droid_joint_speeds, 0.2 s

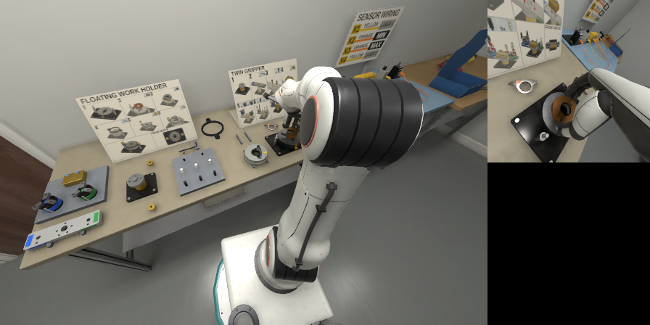R joints 19 7 113 -51 43 57, 581 -254 923, 1 0 -100, 50 -86 0, 71, tips 22 19 176, 34 111 178, 9 110 178, -14 61 80, -31 59 72. Torso joints 418. Base. Camera 15 137 1478, 60 -15 -78, -24 -97 0

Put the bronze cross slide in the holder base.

[0.03, 0.01, 0.01, 0.00, -0.04, 0.00, 0.59, 0.000, 0.000, 0.000, 0.000, 0.000, 0.000, 0.000, 0.000, 0.000, 0.000, 0.000, 0.000, 0.000, 0.000, 0.000, 0.000, 0.000, 0.000, 0.00]
